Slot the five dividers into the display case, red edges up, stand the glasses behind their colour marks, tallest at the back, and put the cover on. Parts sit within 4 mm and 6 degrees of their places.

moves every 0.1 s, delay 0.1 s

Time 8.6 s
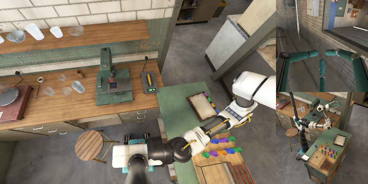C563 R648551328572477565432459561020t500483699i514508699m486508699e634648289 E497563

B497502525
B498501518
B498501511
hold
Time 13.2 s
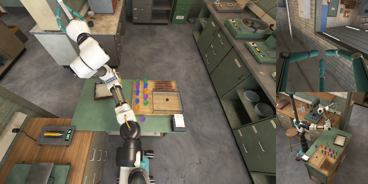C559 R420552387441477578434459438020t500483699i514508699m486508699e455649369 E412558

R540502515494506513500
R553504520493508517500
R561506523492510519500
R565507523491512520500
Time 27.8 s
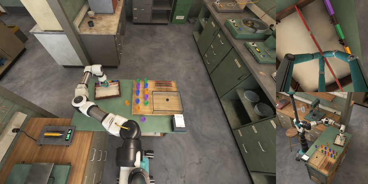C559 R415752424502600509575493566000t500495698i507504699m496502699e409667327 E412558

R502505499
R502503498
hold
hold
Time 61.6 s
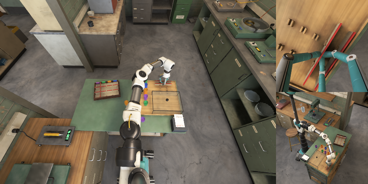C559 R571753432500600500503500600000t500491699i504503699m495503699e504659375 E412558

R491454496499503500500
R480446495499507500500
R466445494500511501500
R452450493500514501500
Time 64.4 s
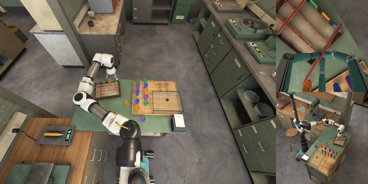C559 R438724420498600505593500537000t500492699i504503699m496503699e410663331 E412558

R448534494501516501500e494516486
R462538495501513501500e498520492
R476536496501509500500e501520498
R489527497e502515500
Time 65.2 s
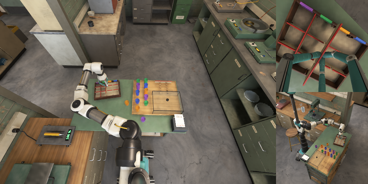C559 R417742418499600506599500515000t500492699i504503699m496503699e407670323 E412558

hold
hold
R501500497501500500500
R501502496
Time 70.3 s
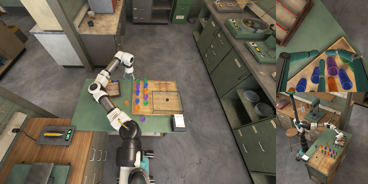C559 R483730427499600501595500530020t500484700i514508700m486508699e431666354 E412558

R572498509500496500500
R572498509500496500500
R572499508500496500500
R572499508500496499500
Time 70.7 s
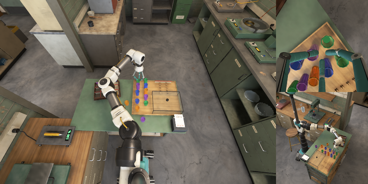C559 R506730431499600500594501534020t500484700i514508700m486508699e446665364 E412558

R572498509501496499500
R571498509501496499500
R572499509501496500500
R572501508500496500500
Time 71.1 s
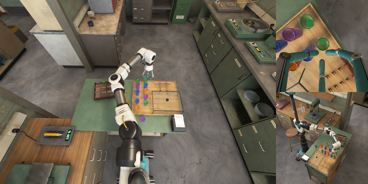C559 R529730434500600500592500539020t500484700i514508700m486508699e464664371 E412558

R572503509500496500500
R570507508500496500500
R568512508501496499500
R561520507501496499500
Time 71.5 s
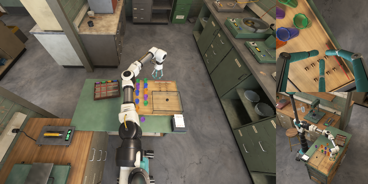C559 R552731437499600499590501543020t500484700i514508700m486508699e486660375 E412558

R551527506501496499500
R535530504
R520528501
R507519499501499499500
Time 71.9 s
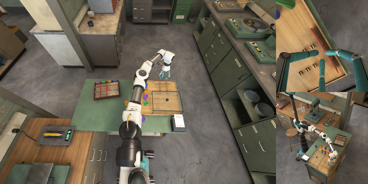C559 R570739440499600499589501546020t500484700i514508700m486508699e508656374 E412558

hold
hold
hold
hold
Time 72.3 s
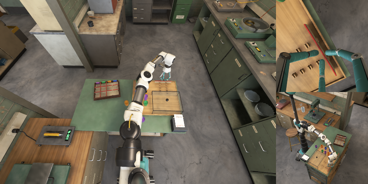C559 R572745440500600500588500547020t500484700i514508700m486508699e512658373 E412558

R496503494
R495509493
R495515493
R496517494t500503500i497498500m502499500
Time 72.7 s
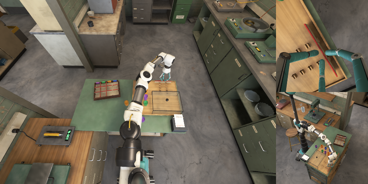C559 R572747440500600500588500547020t500484700i514508700m486508699e511658373 E412558

R496516495t500506500i496497500m504498500
R497513496i496497500m504498500
R497508496t500506500i495497500m504498500
R498504496t500506500i495498500m504497500
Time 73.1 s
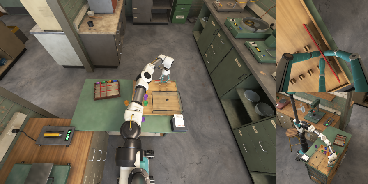C559 R571752440500600500588500547010t500489700i510506700m490506699e511660373 E412558

Rt500506500i495498500m504497500
Rt500500499i499500500m504497500
Rt500499499m504498500
Rt500503499i497498498m501500499
Rt500509497i489494495m508496496
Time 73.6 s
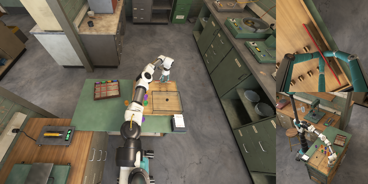C559 R571754440500600500588500547004t500492699i509505700m494503700e512660373 E412558

Rt500515495i482489492m516492492
R498492496t500517493i477486489m520489490
R498482496
R495468495500501500500
R490454495500504500500t500516494
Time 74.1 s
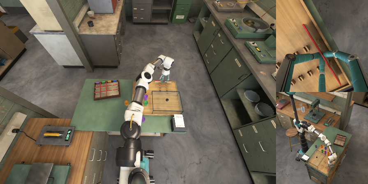C559 R571752439500600500588500547000t500496698i507505699m496503698e511660373 E412558

R479446494500508500500
R466445492500512500500
R452451491500515500500
R442460490500517500500
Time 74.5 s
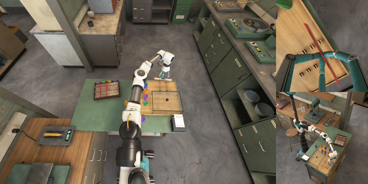C559 R567737439501600500591499541000t500496699i507505699m496503698e501657375 E412558

R436468489499518500500
R433476489499518500500
R431482488499519500500
R429487489500519500500
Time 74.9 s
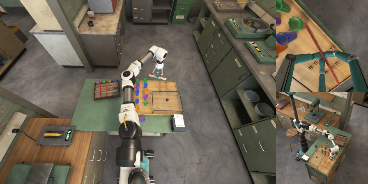C559 R548726436501600500597499522000t500496699i507505699m496503698e480661375 E412558

R429490489499518500500
R429492489499518500500
R430495488499518499500
R430497488499518499500
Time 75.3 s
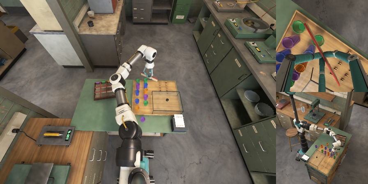C559 R525723433502600499600498502000t500496699i507505699m496503698e461665370 E412558

R430498488499518500500
R430498489499518500500e457499477
R430499489499519500500e457490475
R430498489499519500500e459488474
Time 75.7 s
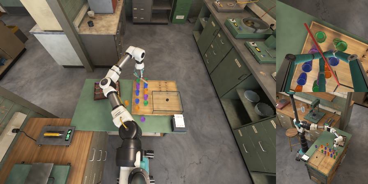C559 R503722430502600498598497481000t500496699i507505699m496503698e444667363 E412558

R430498489499518500500e462489473
R431499489499518500500
R431500489499518500500
R431502489499518500500
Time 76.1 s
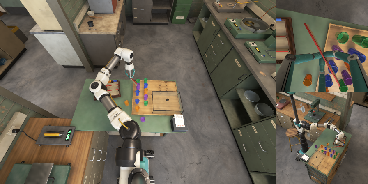C559 R480722427502600497592497462000t500496699i507505699m496503698e430663353 E412558

R431504489499518500500
R431507490500518500500
R432512490500519500500
R434518490500519500500
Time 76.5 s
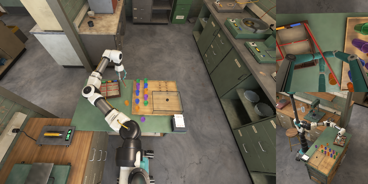C559 R457724424502600495583496444000t500496699i507505699m496503698e421663344 E412558

R440526490499518500500
R450534491499517500500i479485490
R464538493499514500500
R478536495500510501500e500514498
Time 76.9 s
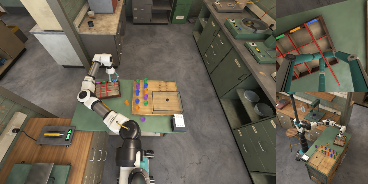C559 R437732421502600494569495428000t500496699i507505699m496503698e415666337 E412558

R490527497e502510500
R497515498
hold
hold
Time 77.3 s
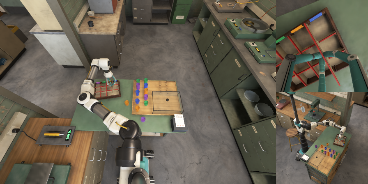C559 R431742420501600494563495422000t500496699i507505699m496503698e414669335 E412558

hold
hold
R500500498500499498500
R499502498501497495500
R499504498501496494500
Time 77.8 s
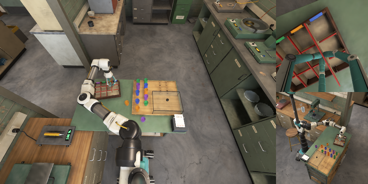C559 R431742421501600494563495423000t500496699i507505699m496503698e414670335 E412558

R499505498
R501505498501499498500
R501505499
R501505500
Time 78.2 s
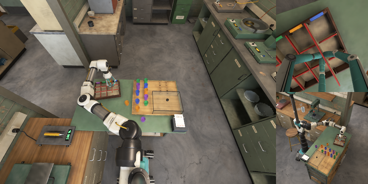C559 R431744420506600495565492425000t500496699i507505699m496503698e414672334 E412558

R500505501
R501505501
R501505500
R502505498501500500500
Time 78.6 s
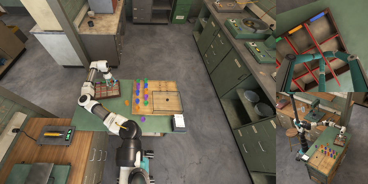C559 R431746421506600495565492424000t500496699i507505699m496503698e414673334 E412558

R502505497502500501500
R502505496503500501500
R502505496504500501500
R501505496504500500500
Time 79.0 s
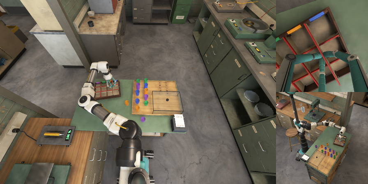C559 R431749421506600497565494424000t500496699i507505700m496503698e414675333 E412558

R501505497504500500500
R501505498
R501505498
R501505498
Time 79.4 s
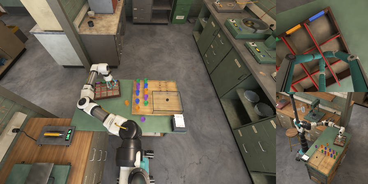C559 R431751420506600501565497424000t500496699i507505700m496503698e412677330 E412558

R501505498
R501505499
R501505499
hold
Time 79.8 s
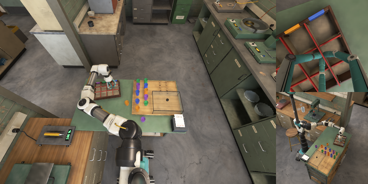C559 R431753420506600501565497424000t500496699i507505700m496503698e412678330 E412558

hold
hold
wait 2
R501499499
R501500499
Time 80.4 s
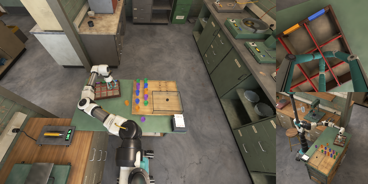C559 R431754420506600501565497424000t500496699i507505699m496503698e412679330 E412558

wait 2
R501499499t500508497i489492495m510494496
R501498499t500500501i500500501m500500501
R501497499t500499500i501500500m499500500
R501495499t500499500i501501500m499501500
R501490499t500498499i501500499m499501499
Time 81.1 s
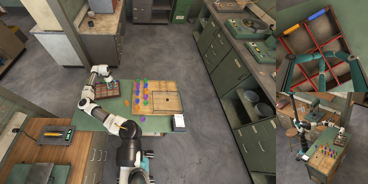C559 R431754421506600501565497424002t500495700i509506701m494503699e412679330 E412558

R503482497t500501499i498499499m501500499
R510471493500500501500t500495500i503502500m496502500
R519463487t500488501i509504500m491505501
R536464478500500501500t500481501i514507500m485509501e494485496
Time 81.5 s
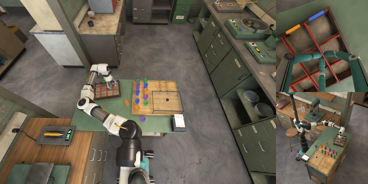C559 R431750420505600501565497424005t500493699i510507700m493504699e412677329 E412558

R550470469t500479500i515508500m482512500
R560480463499500501500t500483500i513507500m485509500
R564488460499500501500t500492500i507504500m492505500
R565493459499500501500
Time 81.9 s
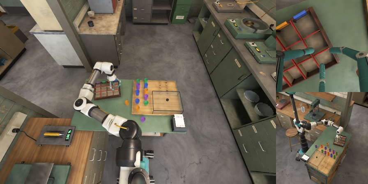C559 R444740412504600502565499424051t500467700i527516700m473516699e409672326 E412558

R566497459499500501500
R566498458499500501500
R566499458499500501500
R566499459499500501500
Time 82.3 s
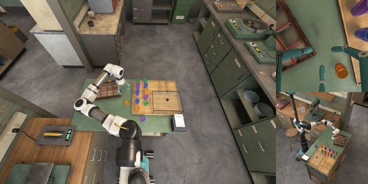C559 R465738399502600501565500424056t500466700i530517700m471518699e409674327 E412558

R566499459
R563500460499500501500
R559502463
R547507470
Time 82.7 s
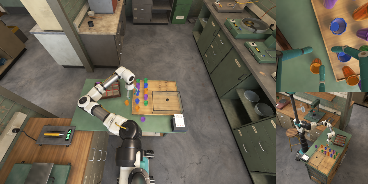C559 R486738386501600501565500424056t500466700i530517700m471518699e413676333 E412558

R535511478
R520510487499499500500
hold
hold
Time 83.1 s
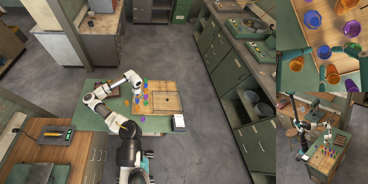C559 R498741378500600501565500424056t500466700i530517700m471518699e418678339 E412558

R502499499500500500500
hold
hold
R501506498
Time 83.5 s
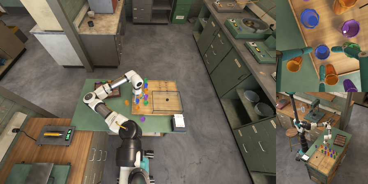C559 R499742378500600500566500425056t500466700i530517700m471518699e419678339 E412558

R501513497
R501518497
R501518498t500503500i497498500m502498500
R501513499t500505500i495497500m504497500
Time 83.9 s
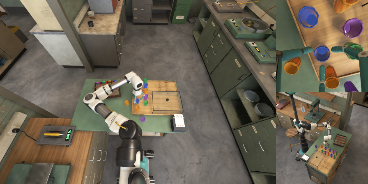C559 R499746378500600500566500425056t500466700i530517700m471518699e419679339 E412558

R501508499t500505500i495497500m504497500
Rt500505500i495497500m504498500
Rt500505500i495497500m504498500
Rt500505500i495497500m504498500
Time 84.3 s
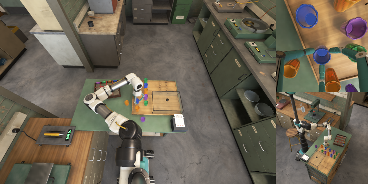C559 R499749378500600500566500425043t500472700i524514700m475514700e419680338 E412558

Rt500503499i496498498m503498499
Rt500509498i488493496m511493497
Rt500515496i480488493m519489494
R501494498t500517495i478487493m522488493
R500484499
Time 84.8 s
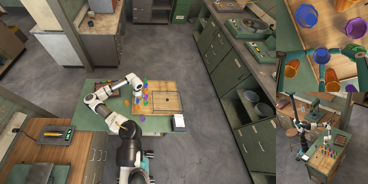C559 R499749378500600500566500425039t500474699i521513699m477513699e419680338 E412558

R495473504i480487493
R486465513i480486492
R475465524e494488497
R463471534
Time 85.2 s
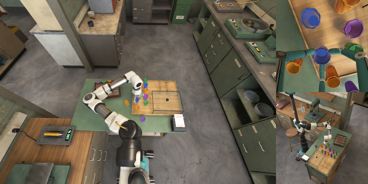C559 R498743379500600500566500425038t500475699i521513699m477514699e418678339 E412558

R456480541
R452487544
R451492546
R450496546
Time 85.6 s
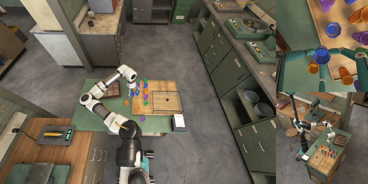C559 R485736391500600500566499425038t500475699i521513699m477514699e415674336 E412558

R450498547
R450498547
R451498547
R451498546
